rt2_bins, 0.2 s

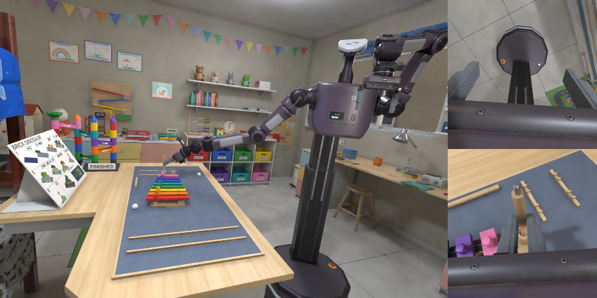R 168 -934 105, 13 -81 -57, -99 -16 -1, 11. L 374 26 522, 0 0 -100, 0 -100 0, 110. Base. Camera 1341 -389 484, -96 -17 -20, -19 98 10

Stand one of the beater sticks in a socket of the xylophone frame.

0 128 128 128 128 128 128 196 128 128 128 128 128 128 0 128 128 128
